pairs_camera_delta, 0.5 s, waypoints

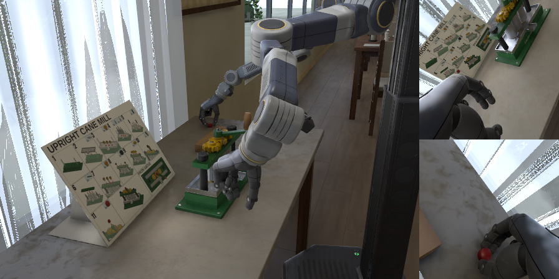R 1 -73 1798, 3 93 37, -100 4 -2, 15, tips 15 30 124, 24 61 125, 6 60 125, -10 40 65, -21 39 58. L 66 123 810, 3 93 38, 58 29 -76, 34, tips 15 -23 124, 23 -72 125, 6 -71 125, -10 -40 66, -21 -39 60. Base. Camera 622, -3 -93 -37

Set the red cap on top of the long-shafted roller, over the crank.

R: position x=+0 y=-20 z=-31 grip=-15 thumb thumb_x=+2 thumb_y=+9 thumb_z=-3 index index_x=-1 index_y=-5 index_z=-1 middle middle_x=+0 middle_y=-4 middle_z=-2 ring ring_x=+0 ring_y=+0 ring_z=-5 little little_x=+1 little_y=+0 little_z=-4 | L: position x=+0 y=+0 z=+0 grip=-1 thumb thumb_x=+0 thumb_y=+0 thumb_z=+0 index index_x=+0 index_y=-1 index_z=+0 middle middle_x=+0 middle_y=+0 middle_z=+0 ring ring_x=+0 ring_y=+0 ring_z=+0 little little_x=-1 little_y=+0 little_z=+0 | base forward=+0 left=+0 turn_left=+0.0
